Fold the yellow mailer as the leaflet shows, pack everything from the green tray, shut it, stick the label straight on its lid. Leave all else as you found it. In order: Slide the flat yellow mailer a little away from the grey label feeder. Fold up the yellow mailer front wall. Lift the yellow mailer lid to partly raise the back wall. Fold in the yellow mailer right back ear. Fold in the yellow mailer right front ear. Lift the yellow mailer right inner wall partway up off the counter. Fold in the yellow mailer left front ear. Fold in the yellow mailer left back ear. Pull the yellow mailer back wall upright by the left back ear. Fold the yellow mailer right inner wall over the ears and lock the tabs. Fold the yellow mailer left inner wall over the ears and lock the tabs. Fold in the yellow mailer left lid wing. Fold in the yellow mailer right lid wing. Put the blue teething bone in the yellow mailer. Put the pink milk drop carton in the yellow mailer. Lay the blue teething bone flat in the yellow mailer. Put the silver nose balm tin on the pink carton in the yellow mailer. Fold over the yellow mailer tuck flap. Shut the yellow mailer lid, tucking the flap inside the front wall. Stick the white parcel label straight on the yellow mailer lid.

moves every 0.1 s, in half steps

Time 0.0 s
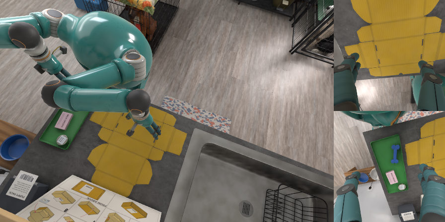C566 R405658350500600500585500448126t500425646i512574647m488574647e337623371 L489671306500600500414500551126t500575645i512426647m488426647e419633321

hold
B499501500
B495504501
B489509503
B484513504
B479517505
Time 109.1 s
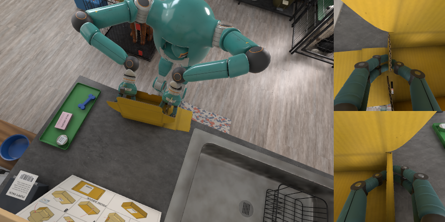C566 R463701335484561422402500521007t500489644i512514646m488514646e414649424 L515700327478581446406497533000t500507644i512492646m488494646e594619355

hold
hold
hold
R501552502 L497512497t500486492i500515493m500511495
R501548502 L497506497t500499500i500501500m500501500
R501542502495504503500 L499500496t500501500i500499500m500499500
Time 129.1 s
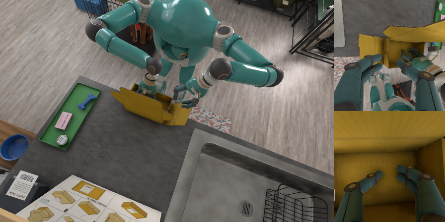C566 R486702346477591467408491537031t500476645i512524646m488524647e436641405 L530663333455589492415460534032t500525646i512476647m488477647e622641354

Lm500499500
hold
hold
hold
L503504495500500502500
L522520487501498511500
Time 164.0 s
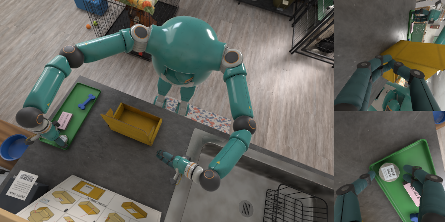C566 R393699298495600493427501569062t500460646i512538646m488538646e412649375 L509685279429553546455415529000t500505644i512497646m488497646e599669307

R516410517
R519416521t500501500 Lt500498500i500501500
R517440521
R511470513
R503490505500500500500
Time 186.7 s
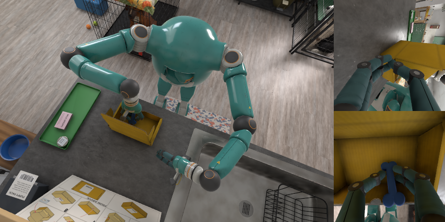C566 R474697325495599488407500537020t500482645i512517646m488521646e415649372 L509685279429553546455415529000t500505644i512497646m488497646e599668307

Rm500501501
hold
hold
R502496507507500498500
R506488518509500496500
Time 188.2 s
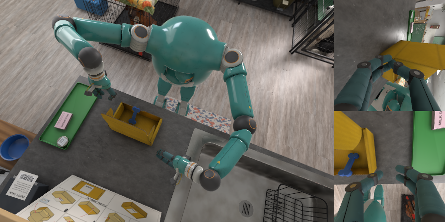C566 R441677343498600491406501535027t500477646i512521647m488522647e403639406 L509685279429553546455415529000t500505644i512497646m488497646e599668307

R393510467500492500500
R394510463500492502500
R391510464500492502500
R391510464500492502500
R394510463500492502500
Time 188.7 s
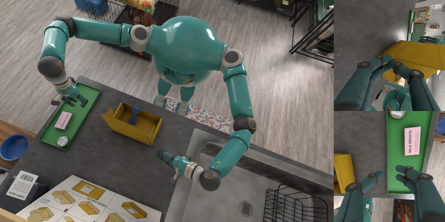C566 R411679333498600492404501528027t500477646i512521647m488522647e402641410 L509685279429553546455415529000t500505644i512497646m488497646e599668307

R396508463500490502500
R413508470500492502500
R436506477500494502500
R464504487 L500500500
R487500495
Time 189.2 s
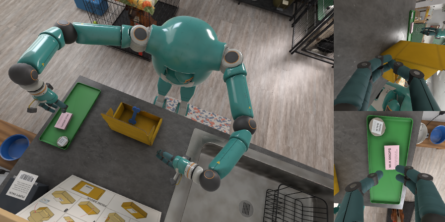C566 R393681328499600492403500523027t500477646i512521647m488522647e402644404 L509685279429553546455415529000t500505644i512497646m488497646e599668307

hold
hold
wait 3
R500500498
hold
hold
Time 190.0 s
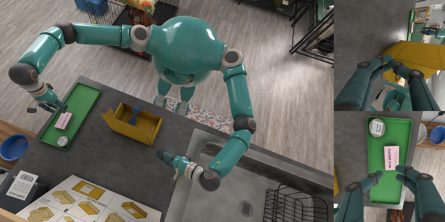C566 R394681327498600491403500523027t500477646i512521647m488522647e402644403 L509685279429553546455415529000t500505644i512497646m488497646e599668307

R500512494t500498500i500503500m500502500
R497526489t500489500i500511500m500511500e501500496
R494540484t500481500i500519500m500519500
R492546482t500483500i500517500m500517500
R494550482
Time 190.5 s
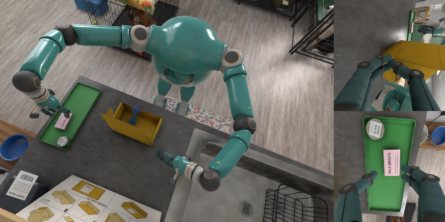C566 R393689324498600492403500523058t500462646i512537647m488537647e402646402 L509685279429553546455415529000t500505644i512497646m488497646e599668307

R496546484
R496540491
R499534496
R500530500
R500528500
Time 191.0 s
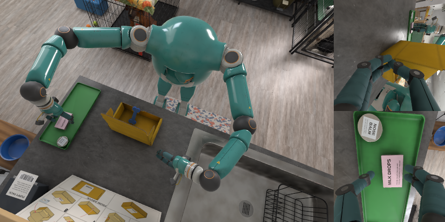C566 R392699322498600492403500523066t500458646i512541647m488541647e402649400 L509685279429553546455415529000t500505644i512497646m488497646e599668307

R500520500
R500514500
R500508500
hold
hold
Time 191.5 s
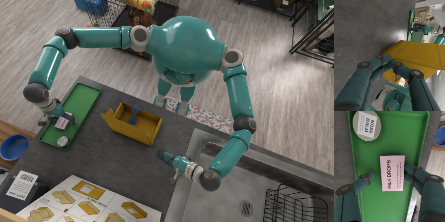C566 R392702322497600491403499523066t500458646i512541647m488541646e402650401 L509685279429553546455415529000t500505644i512497646m488497646e599668307

R500504500t500504500i500496500m500496501
R500502500t500505500i500495500m500495501
Rt500505500i500495500
Rt500505500i500495500m500495500
Rt500505500i500495500m500495500
Rt500505500i500495500m500495500
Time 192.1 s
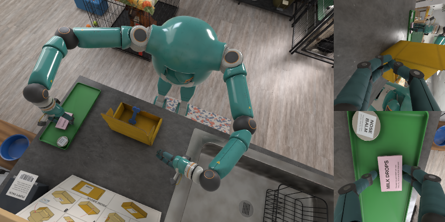C566 R391702322497600492403499523055t500465646i512535647m488538647e402650401 L509685279429553546455415529000t500505644i512497646m488497646e599668307

Rt500505500i500495500m500495500
Rt500505500i500495500m500495500
Rt500501500i500499500m500495500
R502500500m500495500
R502492500m500495500
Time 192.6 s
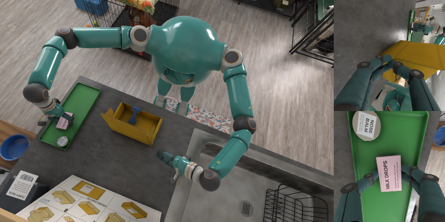C566 R392702322497600492403499523049t500468646i512532647m488536647e402650401 L509685279429553546455415529000t500505644i512497646m488497646e599668307

R502478500m500495500
R510450502m500495500
R525430508500496500500t500505499i500496499m500498500
R562438524500488500500t500510498i500493499m500495499
R598460535500482500500t500514496i500491498m500493498
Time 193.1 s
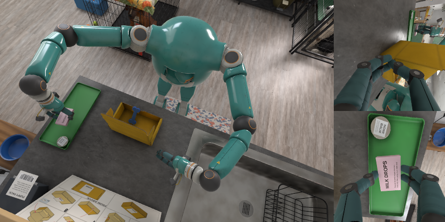C566 R399689324498600491402500519046t500468646i512532647m488532647e402646403 L509685279429553546455415529000t500505644i512497646m488497646e599668307

R617476544500478500500t500512497m500492498
R621478543500478498500t500512497i500490498m500491498
R621478543502478499500
R621478543502478499500e504482499
R621480543500478498500e505488487
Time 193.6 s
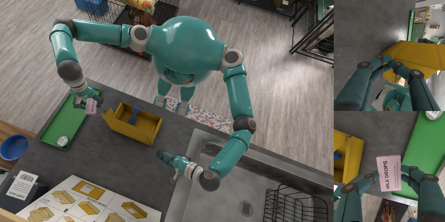C566 R431683335499600491400499499044t500470645i512531647m488532646e402642407 L509685279429553546455415529000t500505644i512497646m488497646e599668307

R623482537500478498500e506496468
R622490508502484499500e514502427
R620496473500490498500e527506393
R617506447e542512375
R612510434e557510372
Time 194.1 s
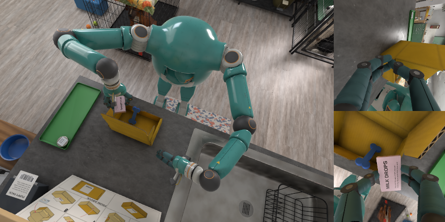C566 R463681334501600491401500486044t500470645i512531647m488532646e408642386 L509685279429553546455415529000t500505644i512497646m488497646e599668307

R609510429
R602508431
R584510445500500500500
R560506460
R530502479
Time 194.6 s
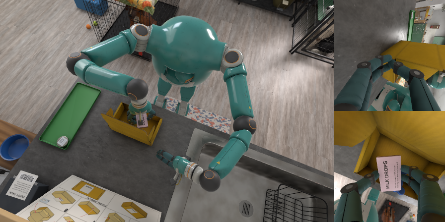C566 R488683318501600492401500486044t500470645i512531647m488532646e426644360 L509685279429553546455415529000t500505644i512497646m488497646e599668307

hold
R500500500
hold
R500504500
R499518498
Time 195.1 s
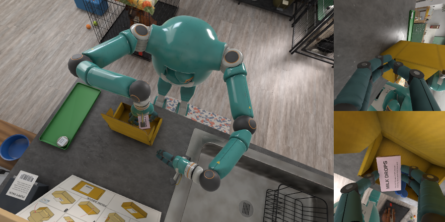C566 R489683317501600491401500486044t500470645i512531647m488532646e427644359 L509685279429553546455415529000t500505644i512497646m488497646e599668307

R497536495
R498556493
R498566491
R498558493
R499544498
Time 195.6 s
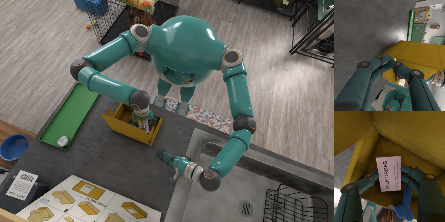C566 R488697315501600491401500486044t500470645i512531647m488532646e425652359 L509685279429553546455415529000t500505644i512497646m488497646e599668307

R500530500
R502520500
R500510500e500498500
R500504500
hold
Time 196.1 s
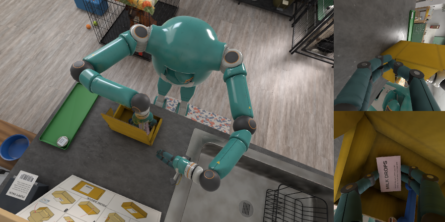C566 R488702315501600491401500486044t500470645i512531646m488531646e425653359 L509685279429553546455415529000t500505644i512497646m488497646e599669307

hold
Rt500506499i500495499m500496499
Rt500501500i500500501m500500501
Rt500499500i500502500m500502500
Rt500497500i500503500m500503500
Rt500497500i500504500m500504500
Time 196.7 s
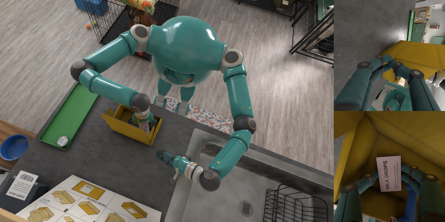C566 R488702315501600491401500486048t500468646i512533647m488533646e425653359 L509685279429553546455415529000t500505644i512497646m488497646e599668307

Rt500494500i500504500m500505500
Rm500506501
Rm500506501
Rm500505501
Rm500505501
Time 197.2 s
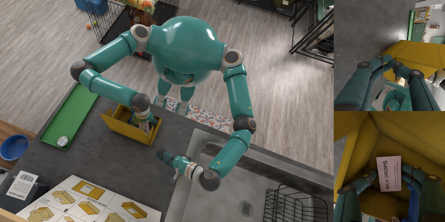C566 R488702315501600491401500486057t500463646i512537647m488537646e425653359 L509685279429553546455415529000t500505644i512497646m488497646e599668307

R501486502
R502460507m500505501
R507428520m500499500
R514406541m500497500
R500408556m500496499
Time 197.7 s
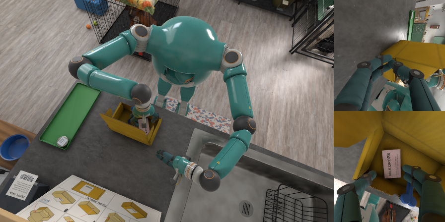C566 R490688320501600491401500486059t500462646i512537647m488540647e425646360 L509685279429553546455415529000t500505644i512497646m488497646e599668307

R466428560
R430456556
R402478551e431490592
R389494548e429498608
R385498547e437498618
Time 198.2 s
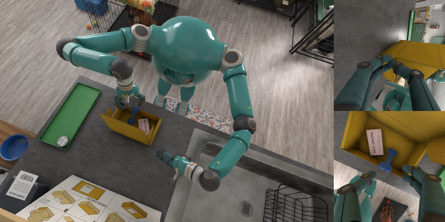C566 R471677335502600491401500486058t500462646i512537647m488537646e411641380 L509685279429553546455415529000t500505644i512497646m488497646e599669307

R385498545e448496625
R387496546e462492626
R395500541502512500500e477490614
R410506531500536500500
R422510523500552500500
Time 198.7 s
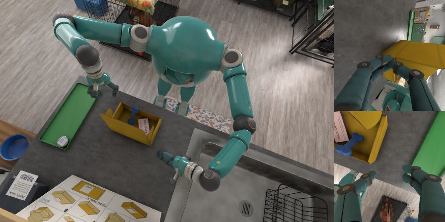C566 R442677346501600491400501498058t500462646i512537647m488537646e402639412 L509685279429553546455415529000t500505644i512497646m488497646e599669307

R424510522502556500500
R424512522502558500500
R424512522500558502500
R433510518500550502500
R449508514500538500500
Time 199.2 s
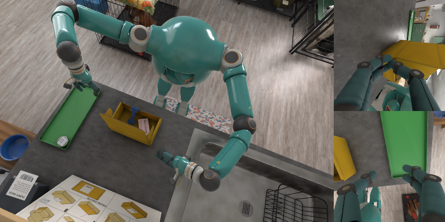C566 R423680352496600492411500545058t500462646i512537647m488537646e404636427 L509685279429553546455415529000t500505644i512497646m488497646e599668307

R467506508500524500500
R486502505500512502500
R498500501
hold
hold
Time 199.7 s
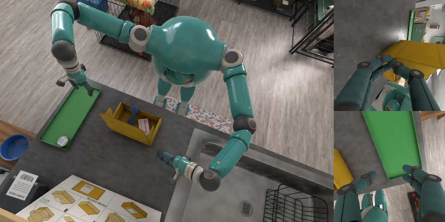C566 R417681354495600493419500558058t500462646i512537647m488537646e404636430 L509685279429553546455415529000t500505644i512497646m488497646e599669307

R526500488502496499500t500508500i500491500m500492500
R552498476502492499500t500504500i500497500m500497500
R577498464502490499500t500514497i500489498m500489499
R595498458504490499500t500505500i500495500m500495500
R603498454505488497500t500504500i500495500e501518391
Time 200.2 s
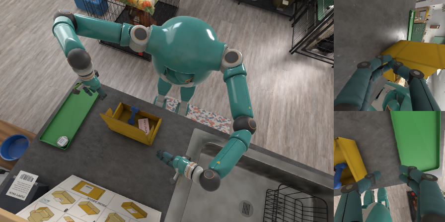C566 R436680345496600495414499552039t500472645i512528646m488528646e402640414 L509685279429553546455415529000t500505644i512497646m488497646e599668307

R603498454503486497500t500504500i500496500m500497500
R604498454503488497500t500517495i500487497m500487497
R604500454505488497500t500503500i500497500m500497500
R603498454505488497500t500496502i500502501m500501501e545504390
R600498455505488497500e553482406
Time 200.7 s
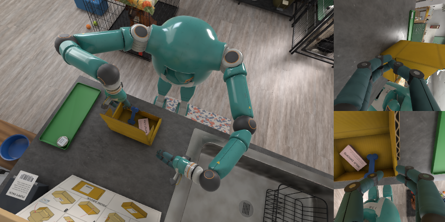C566 R464680332499600499409500541030t500476645i512523646m488524646e409643383 L509685279429553546455415529000t500505644i512497646m488497646e599668307

R581498465502490499500
R558498476500494498500t500498500i500502500
R528500487500496498500
R509500496
R500500500
